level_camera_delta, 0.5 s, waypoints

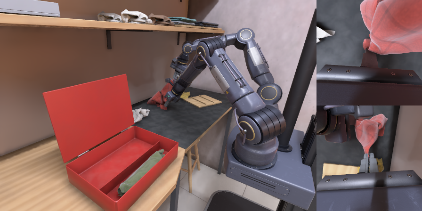R 114 287 1155, -28 94 19, -78 -34 53, 2. L 64 434 1084, -41 83 38, 67 0 74, 0. Base. Camera 471, 1 38 93, 100 -2 0

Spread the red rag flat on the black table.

R500500500500500500499 L506480463493518496527 B500500500
